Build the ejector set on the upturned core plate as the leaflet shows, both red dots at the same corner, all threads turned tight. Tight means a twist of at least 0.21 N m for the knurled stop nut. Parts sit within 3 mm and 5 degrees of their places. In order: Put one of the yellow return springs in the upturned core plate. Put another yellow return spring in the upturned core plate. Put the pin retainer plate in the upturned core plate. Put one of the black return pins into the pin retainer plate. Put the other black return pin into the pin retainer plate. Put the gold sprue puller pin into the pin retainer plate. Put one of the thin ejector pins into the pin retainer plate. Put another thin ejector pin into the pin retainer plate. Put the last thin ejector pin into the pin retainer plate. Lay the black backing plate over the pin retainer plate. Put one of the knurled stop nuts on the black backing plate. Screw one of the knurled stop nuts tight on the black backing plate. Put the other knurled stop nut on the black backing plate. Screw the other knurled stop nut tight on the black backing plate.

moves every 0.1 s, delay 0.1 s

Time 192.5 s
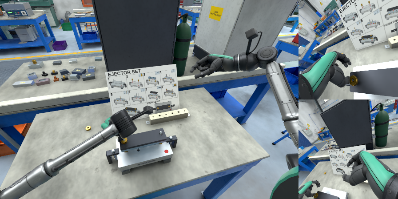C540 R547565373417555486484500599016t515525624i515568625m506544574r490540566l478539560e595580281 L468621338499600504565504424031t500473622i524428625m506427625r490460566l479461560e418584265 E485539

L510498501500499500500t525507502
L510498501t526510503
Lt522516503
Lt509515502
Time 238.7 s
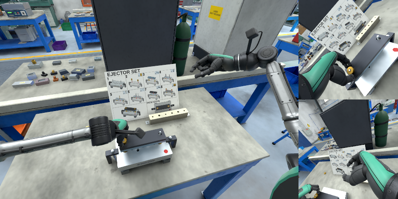C540 R547565373417555486484500599016t515525624i515568625m506544574r490540566l478539560e594580281 L472621332500600499493499400026t515474624i523433625m506433625r490460566l479461559e395556268 E485539

Lt500501500i500505500m500505500
L500499500500501500500i501500500m500505500
L500500500500504500500t500498500i500501500m500501500
L500500499500515500500t501487497i499506498m500504498r500500499l500500499
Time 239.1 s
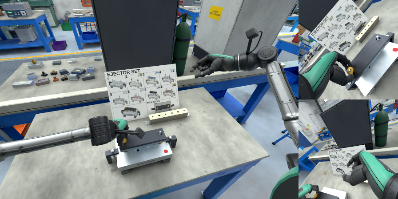C540 R547565373417555486484500599016t515525624i515568625m506544574r490540566l478539560e594580281 L472621332500600499491499400023t515475625i524435626m506437626r490460566l479461559e395555268 E485539

L500500499500527500500t502480494i498510497m500507496r500500497l501500497
L501500499500534500500t501484496i499508498e489483495
L501500499500536499500t501483495i499509497m500508496r500500497l501499497
L501500499499535499500t501481494i498511496m499510496r500500497
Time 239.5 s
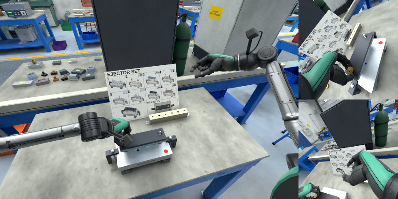C540 R547565373417555486484500599016t515525624i515568625m506544574r490540566l478539560e595580281 L472621332499600500447499415020t515471624i524436625m506437625r490460563l479460556e391549266 E485539

L501499498499532499500t502478493i498512496m499511496l500500498
L501499498500529500500t502476492i498513496m500512495r500500497l500500498
L501499498500528500500m500512495l500500498
L501499498500530499500t503479493i498511497m500511496r500499497l500499498
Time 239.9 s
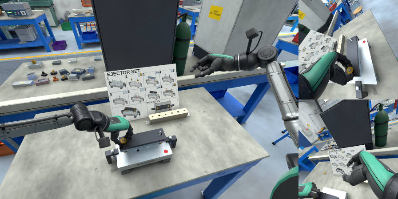C540 R547565373417555486484500599016t515525624i515568625m506544574r490540566l478539560e594580281 L472621331499600500416499446019t514471624i524437625m506437625r490460559l479460554e391545267 E485539

L501499497500533499500t502481494i498510497m500510496l500499498
L501499497500537499500t502483495i498509497m500508497r500499498l500499498
L501499497499541500500t501481494i498511497m500509496r500499499
L501499496499547500500t501478493i498512496m500510495l500499499e530509522
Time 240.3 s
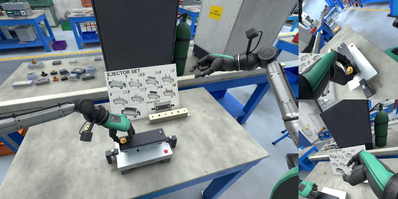C540 R547565373417555486484500599016t515525624i515568625m506544574r490540566l478539560e595580280 L472621331500600500400500497020t517471624i523436625m506438625r490459557l478459551e397551271 E485539

L501499496499552500500t500476491i499514495m500511495r499498499e538505526
L500498496499555500500e545502527
L499498496500556500500t498475491i498512496e549499526
L499499497500556500500t495476491e553496523
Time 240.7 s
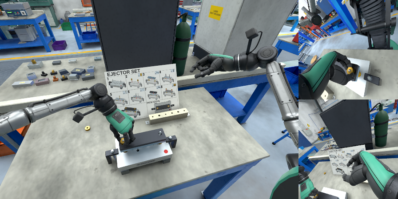C540 R547565373417555486484500599016t515525624i515568625m506544574r490540566l478539560e594580281 L472622331501600500427500568017t521471624i524439624m505438625r490457556l478458551e415553282 E485539

L499498498500556501500
L500498499500556501500t491477491i499508497
L502498501500552501500t490479492i500505498m500512495
L503498501500533502500t488481493
